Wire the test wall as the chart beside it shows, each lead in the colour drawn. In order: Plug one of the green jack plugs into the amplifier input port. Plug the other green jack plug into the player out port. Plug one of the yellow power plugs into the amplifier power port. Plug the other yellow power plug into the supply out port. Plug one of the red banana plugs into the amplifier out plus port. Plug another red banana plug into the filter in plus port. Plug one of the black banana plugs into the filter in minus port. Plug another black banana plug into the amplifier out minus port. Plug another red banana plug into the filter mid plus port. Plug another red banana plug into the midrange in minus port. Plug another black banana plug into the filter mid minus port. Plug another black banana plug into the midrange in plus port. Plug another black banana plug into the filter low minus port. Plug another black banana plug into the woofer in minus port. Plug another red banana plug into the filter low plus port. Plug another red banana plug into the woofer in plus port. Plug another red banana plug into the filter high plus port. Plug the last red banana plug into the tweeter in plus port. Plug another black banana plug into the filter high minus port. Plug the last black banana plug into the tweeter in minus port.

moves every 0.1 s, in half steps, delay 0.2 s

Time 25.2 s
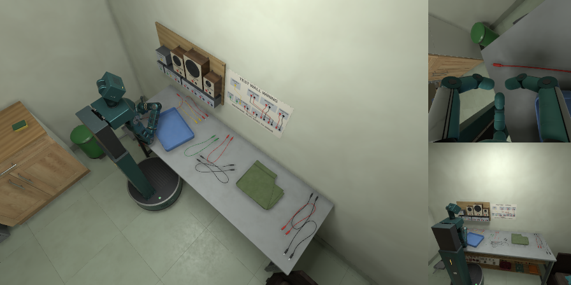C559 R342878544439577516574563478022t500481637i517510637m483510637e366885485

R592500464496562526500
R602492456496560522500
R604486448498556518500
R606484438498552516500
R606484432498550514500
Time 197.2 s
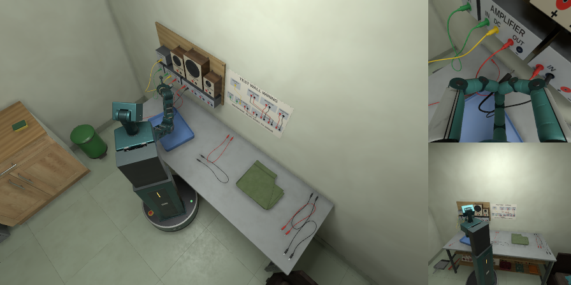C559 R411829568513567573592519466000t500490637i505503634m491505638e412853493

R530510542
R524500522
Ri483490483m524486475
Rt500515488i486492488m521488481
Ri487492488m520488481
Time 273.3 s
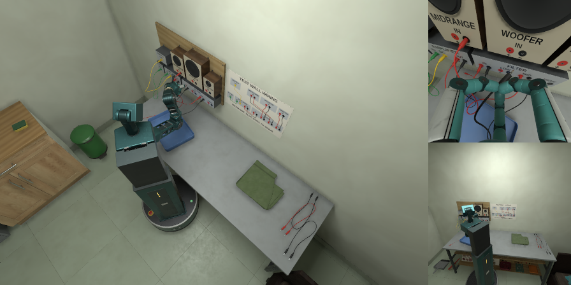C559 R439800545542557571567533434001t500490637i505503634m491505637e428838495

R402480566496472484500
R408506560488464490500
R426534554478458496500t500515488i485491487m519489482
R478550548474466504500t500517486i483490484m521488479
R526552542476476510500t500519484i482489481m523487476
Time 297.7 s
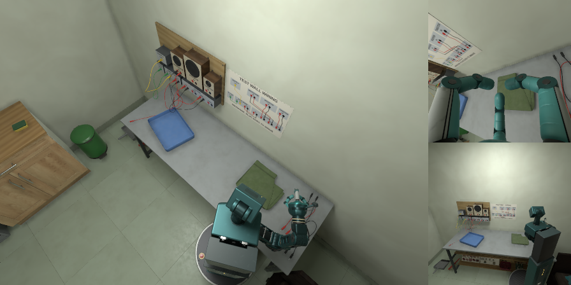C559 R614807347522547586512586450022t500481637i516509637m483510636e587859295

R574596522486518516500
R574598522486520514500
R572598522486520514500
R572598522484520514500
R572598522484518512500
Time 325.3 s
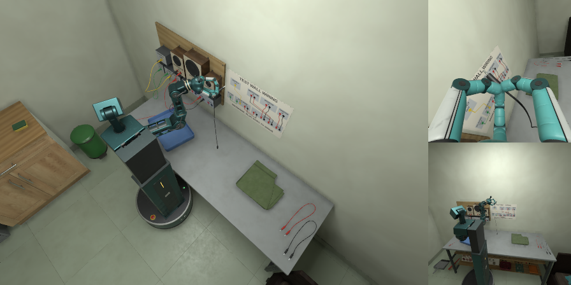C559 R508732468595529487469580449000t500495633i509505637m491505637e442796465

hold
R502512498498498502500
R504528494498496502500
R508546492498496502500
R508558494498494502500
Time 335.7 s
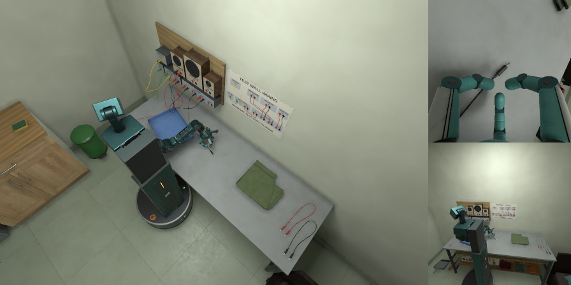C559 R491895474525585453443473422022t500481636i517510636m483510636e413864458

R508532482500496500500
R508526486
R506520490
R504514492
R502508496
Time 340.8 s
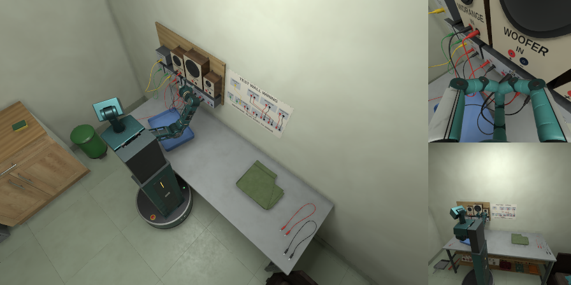C559 R454804543502556583588539472000t500490637i505503634m491505638e433831470

R514500514
R516500518
R516500518500502502500
R514500516
R512500514
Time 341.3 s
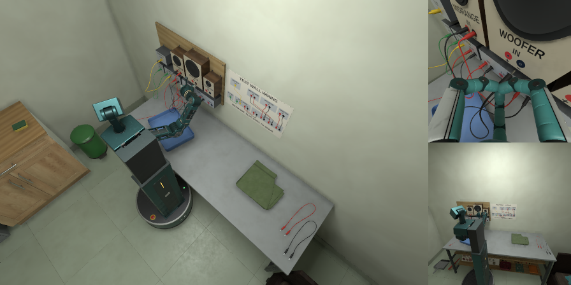C559 R456805545502556583587539472000t500490637i505503634m491505638e433829471

R510500512
R510500510
R508498508
R506498506
R504500504
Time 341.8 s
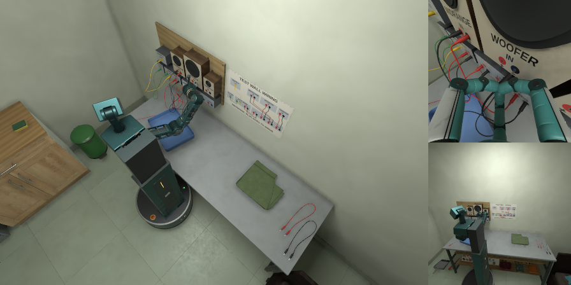C559 R460805549502556583587540471000t500490637i505503634m491505638e434826473

hold
Rt500517486i485491485m521488479
Rt500519485i483490483m523487477
R504500502t500520482i481489480m525486473
R506500504
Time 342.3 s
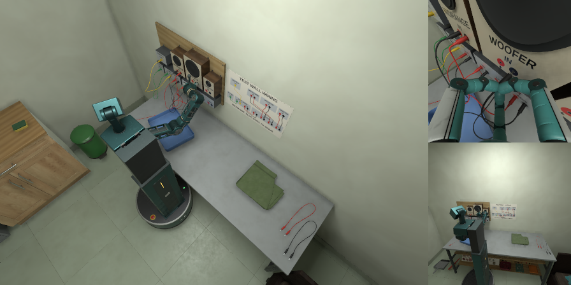C559 R460804550502556583587540471000t500490637i505503634m491505638e434825473

R510498506
R516500512
R520502518
R518502516t500520483
R518502518
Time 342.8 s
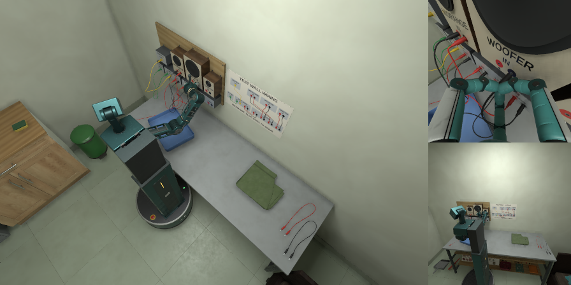C559 R461804551501556583587540471000t500490637i505503634m491505638e434824473

hold
hold
hold
R508502506
R504500500
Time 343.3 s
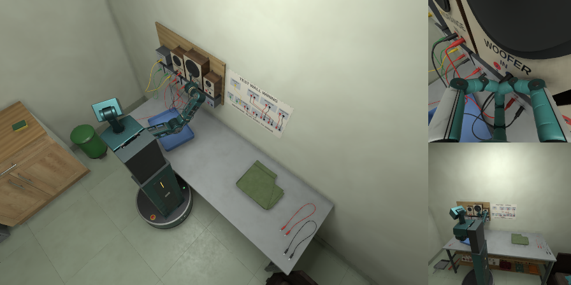C559 R462804552501556583587540472000t500490637i505503634m491505638e434822474

R500500498
R498500494
hold
Rt500519484i483490483m523487476
Rt500521482i481489480m525486473
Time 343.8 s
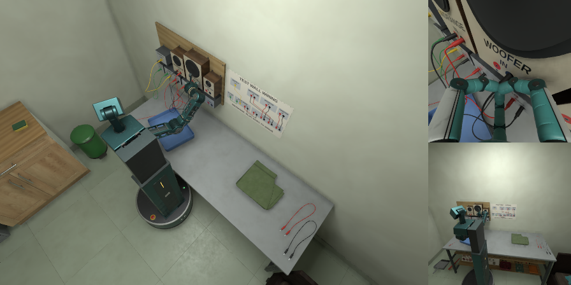C559 R462804552502556583587540471000t500490637i505503634m491505638e434823474

hold
Rt500520483
R500498496t500514487i487493487m518489481
Rt500501495i501500497m504497492
R500496494t500492499i510506502m494504498
R500494490t500490500i511507503m492505499
R500486480t500490501m491505501
R498478468t500496501m495503501
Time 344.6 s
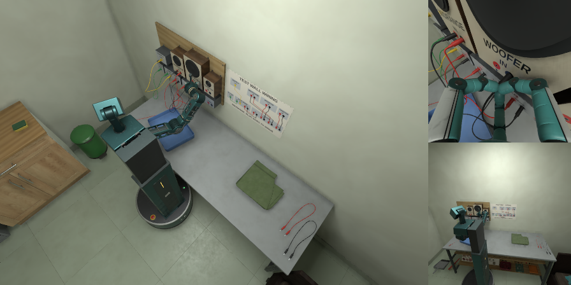C559 R463804552502556583587540471004t500489635i507504633m490506636e434823473

R494462448498498500500m499501501
R484452432496496500500t500501500m501500500
R446456436492490500500
R404472452488484500500
R380502478484480502500
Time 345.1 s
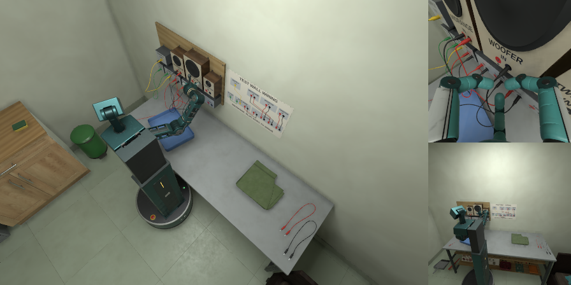C559 R461797541501557582587540471022t500480637i516509637m483510637e437821469

R378532496482480502500
R384558508484480502500
R392572514486482504500
R398582518488484506500
R400586520490484508500
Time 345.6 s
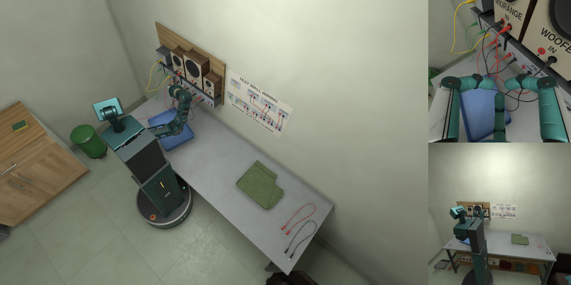C559 R433800534489567574591537480021t500481637i516509637m483510637e432828474

R402586518490484508500
R404586516488484508500
R404586514486484508500
R402584514486484508500
R400582512486484508500
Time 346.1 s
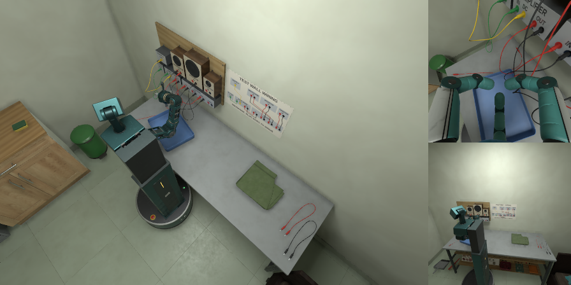C559 R406822539476573564591540489021t500481637i516509637m483510637e415847480

R402580512486486506500
R400580510486488502500
R398578510488490500500
R396578506490490498500
R396578504490490496500
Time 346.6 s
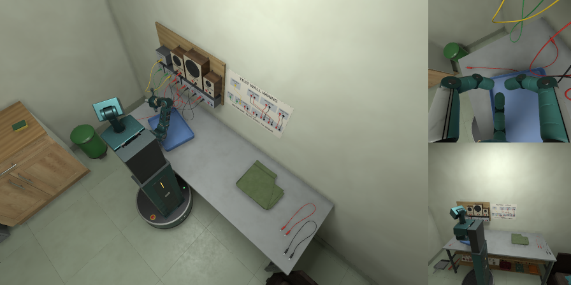C559 R379845542464579550590544495021t500481637i516509637m483510637e395862481

R398580504490488494500
R402582506488486494500
R410584512480480496500
R420584522472472500500
R438572528466468506500
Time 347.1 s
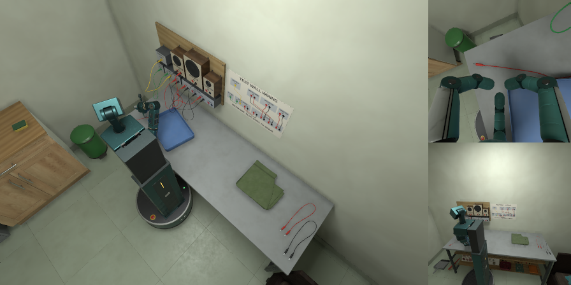C559 R352866543463585538592540500021t500481637i516509637m483510637e376871476

R452556526464470512500
R458544518468474516500
R460542510474482516500
R466544502486490510500
R472542498
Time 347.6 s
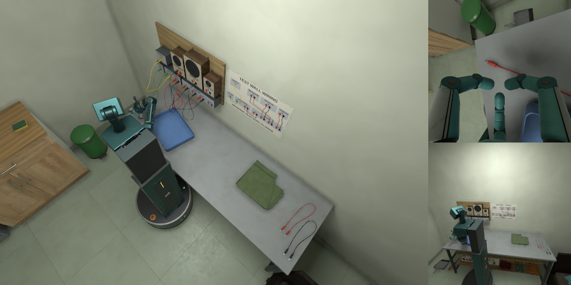C559 R335884548452588501587548511021t500481637i516509637m483510637e370864487

R484526498500500500500
R494510500
hold
hold
hold
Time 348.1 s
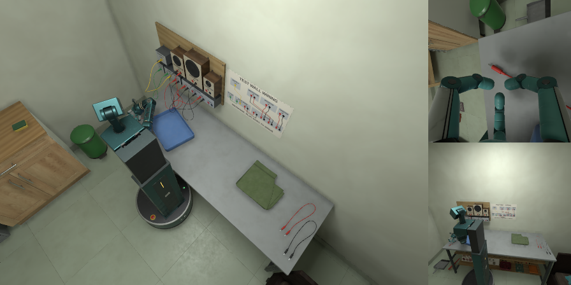C559 R329892548448585493585552512021t500481637i516509637m483510637e368863489

hold
R494510500500494502500
R486522500500488502500
R482532502500484502500
R480534504500482500500
R480532500500486500500
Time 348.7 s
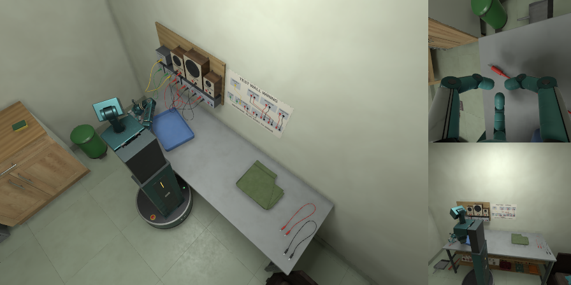C559 R328895547448585491584553515021t500481637i516509637m483510637e367862490

R480530498500492500500
R484526496
R488518496
R494512498
R496508500
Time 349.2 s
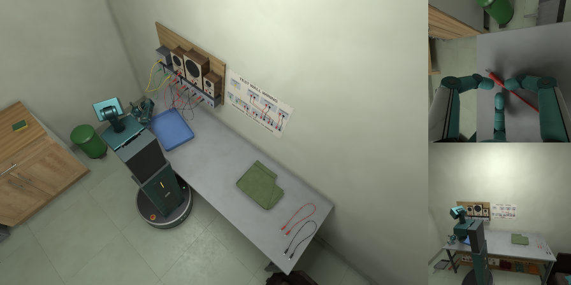C559 R323903547449585485581553524021t500481637i516509637m483510637e365858494

hold
hold
hold
Rt500505500i496497500m504497500
R500502498
R500504498t500505500i495497500m504497500
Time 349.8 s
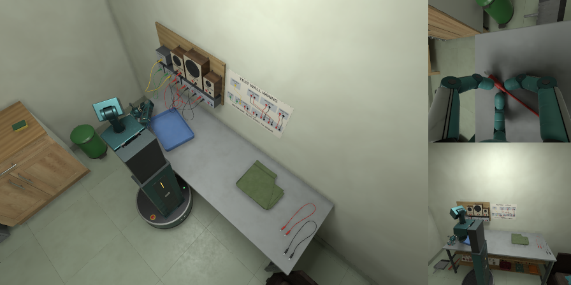C559 R321905547449585485581553524021t500481637i516509637m483510637e364858494

R500504500t500505500i495497500m505497500
Rt500504500i495497500
R500504500t500499500i495497500m505497500
Rt500500499i498499498m501499498
Rt500503498i495497495m505497495
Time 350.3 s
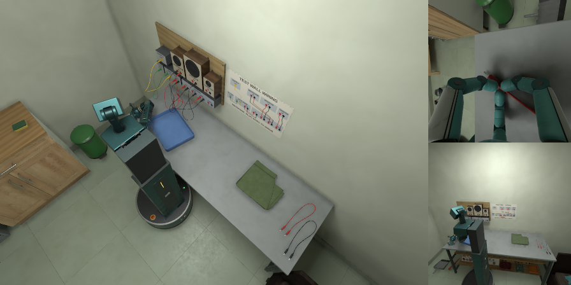C559 R322905547449585485581553524007t500488637i510506638m489506637e364858494

hold
hold
R490498488i494496495m506496495
R478490476
R460484458t500502500i492496494m508496494
R450474448502500500500t500502499i492495493
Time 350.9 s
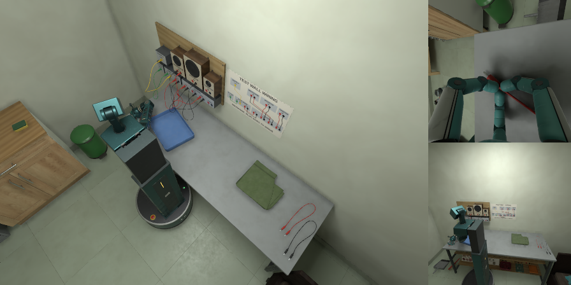C559 R321905546449585485581553523006t500489635i509505637m490506637e364859493

R458448458506508500500t500503499i491495493m509495493
R476416478510516498500i490495492m510494492
R500396504516524496500t500503499
R520386526520528496500t500505497i489494491m511494492
R528382536520532496500i488493491m512493491
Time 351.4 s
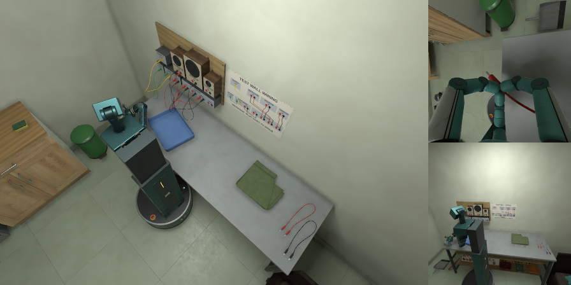C559 R311894537449586492583551521004t500491634i509505637m490506637e360869481

R524378534522534494500t500506496i488493490
R518378530522536494500t500504498i487492490m513493490
R514376526522538494500t500505497i486492489m514492489
R512378524522538496500i485492488
R512378522522538496500t500506496i485491487m515491487
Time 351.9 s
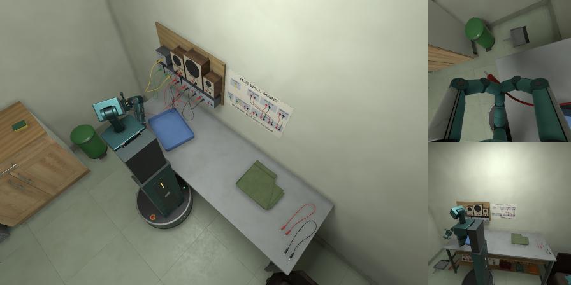C559 R317862545456587523590544504001t500494633i509505637m491505637e361866485

R516378520522540496500i484491486m516491487
R520376518520540496500t500507496i483490486m516491486
R522378516520540498500t500507495i483490485m517490485
R524378514520540500500t500508495i482490484m518490484
R522378512522542500500t500508494i481489483m519489483
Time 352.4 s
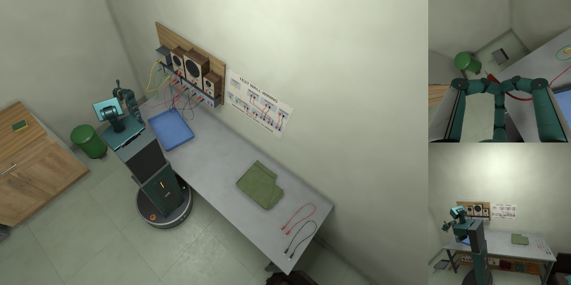C559 R322830552473581553588542480001t500494633i509505637m491505637e355853498

R520376510526540500500t500509494i481489482
R518376508526538500500t500509493i480488481m520489481
R520376508526538498500t500510493m520488481
R522378506524540492500t500510492i479488479m521488480
R524378506520542488500t500511492i478487479m521488479
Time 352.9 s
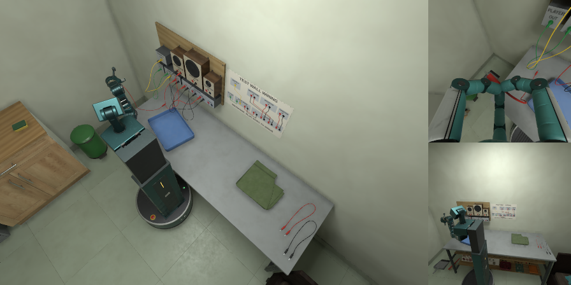C559 R328796556496567574576550459001t500494633i509505637m491505637e344832508

R526378504512544482500i477487478m522487478
R532380500506544478500t500511491i477487477
R544384490502546474500t500512491i476486476m523487477
R554390480502546474500t500513490i476486475m524486476
R568404466502546476500m524486475
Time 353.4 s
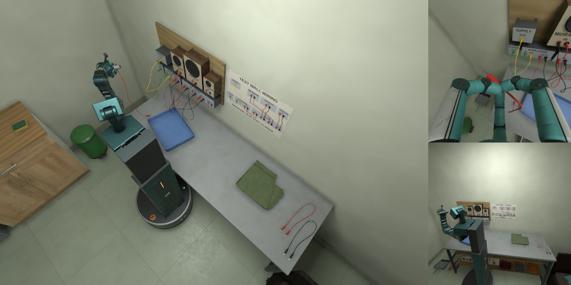C559 R336764557532555577562549439000t500495633i509505638m491505638e326806508

R578422454506544480500t500513489i475485473m525486474
R588444444510542486500t500514489i474485473
R596460436512540492500
R602476432514540496500m525485473
R602484430514540496500t500514488
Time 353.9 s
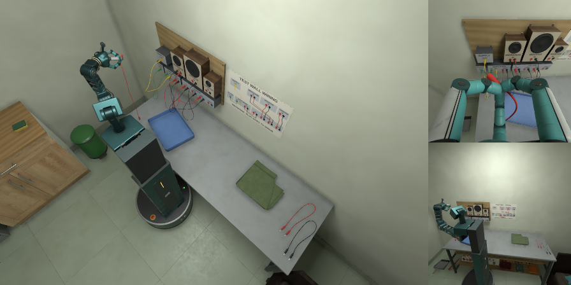C559 R356740546568544559541543420000t500495633i509505638m491505638e320788505

R602488430512540496500i474485472
R600488428510538496500
R600488426506540496500
R598486424504540496500
R598486424504540496500
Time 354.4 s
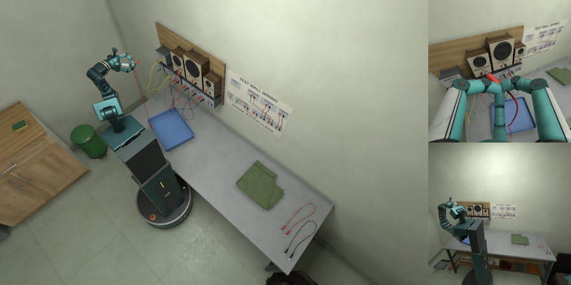C559 R384735527586537536513552416000t500495634i508505638m491505638e329787509

R598488424506540496500t500513490i475486475m524486475
R600488426508538498500t500510493i479488481m520488481
R602490430508536498500
R606494432512534496500
R602496438514528496500
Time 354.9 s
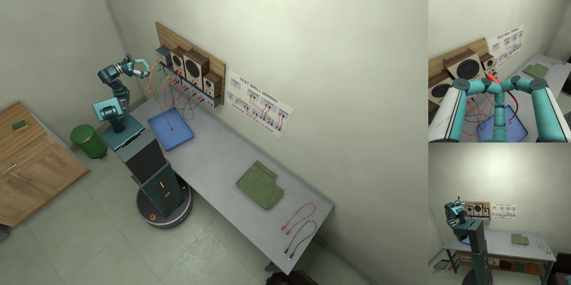C559 R410732506594533505484557419000t500495634i508505638m491505638e349783514

R564498462508516498500
R522498486502506498500
hold
R492500502
R504500496502502500500
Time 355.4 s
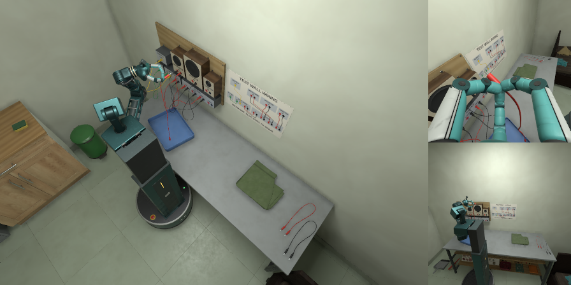C559 R431731493594532488470563429000t500495634i508505639m491505638e374784515

R546500474508510498500
R586498452514516494500
R608496440516518492500
R610496438514516492500
R602496440512510492500
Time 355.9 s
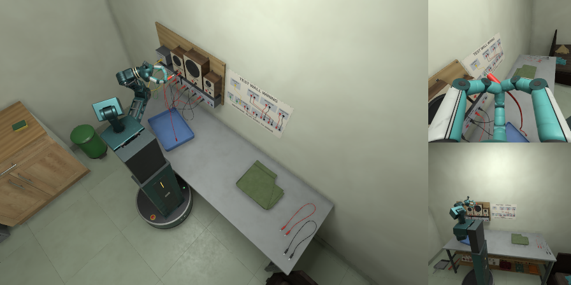C559 R438731488594530484467568434000t500495634i508505639m491505638e386785513

R594498442510506494500t500511492i478487479m521488480
R588498446508504496500t500512490i476486476m523487476
R584500452506504496500
R578502456506502498500
R572502460506502500500t500513489i475486474m524486475
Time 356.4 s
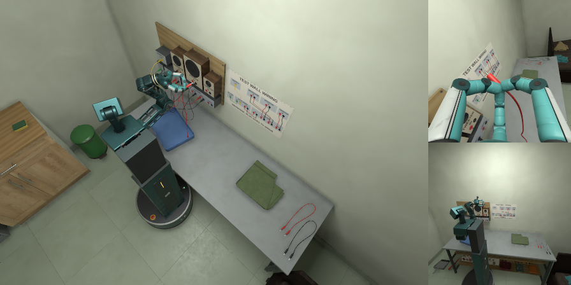C559 R465730472594527478465576445000t500495634i508505639m491505638e422789493

R564502464506502500500
R556502468508502500500
R548500472508502498500
R544500476506502498500
R538500482504502498500
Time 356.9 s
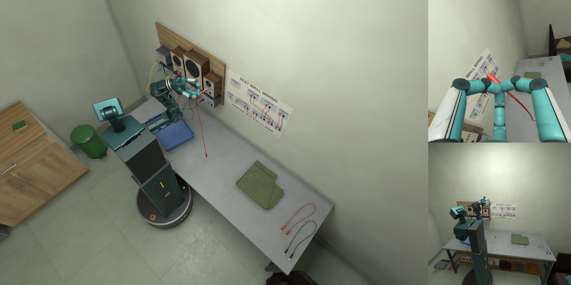C559 R484731462593528477464579451000t500495634i508505639m491505638e437792475

R530500484504502500500
R516500492
hold
hold
R498500500
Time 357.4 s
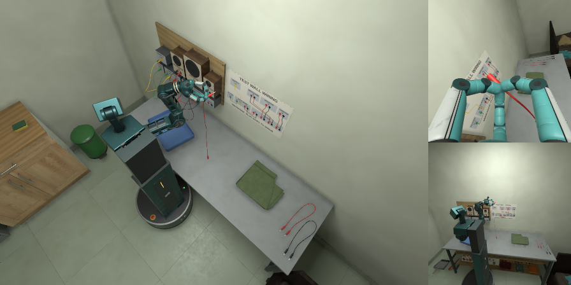C559 R493731457593529477463581455000t500495634i508505639m491505638e441794467

hold
hold
hold
hold
hold
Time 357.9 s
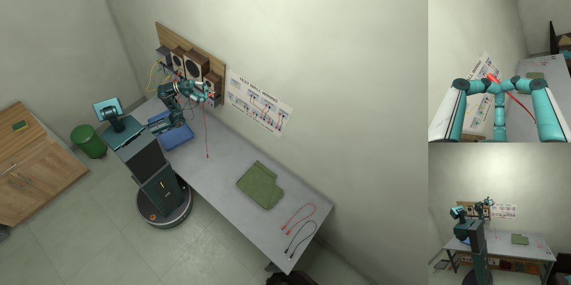C559 R493731457593529477463581455000t500495634i508505639m491505638e441794467

hold
hold
hold
hold
hold
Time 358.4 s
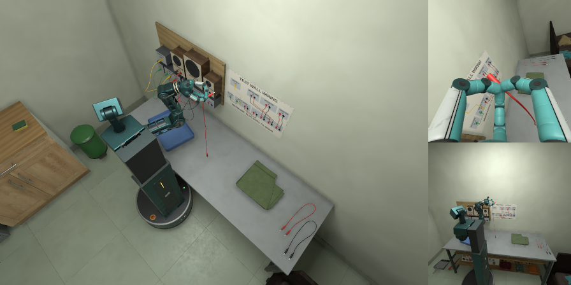C559 R493731457593529477463581455000t500495634i508505639m491505638e441794467

hold
hold
hold
hold
hold
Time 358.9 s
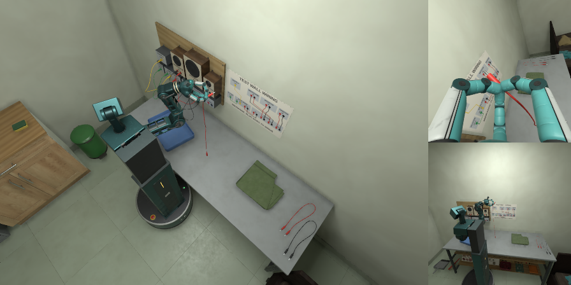C559 R493731457593529477463581455000t500495634i508505639m491505638e441794467

hold
hold
hold
hold
hold
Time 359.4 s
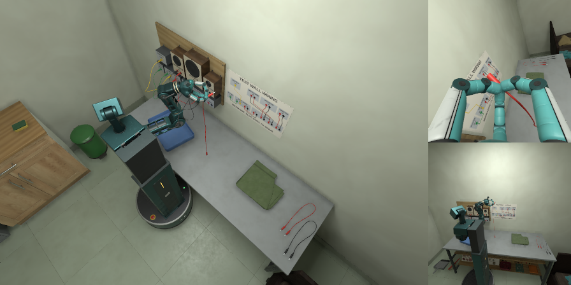C559 R493731457593529477463581455000t500495634i508505639m491505638e441794467

hold
hold
hold
hold
hold
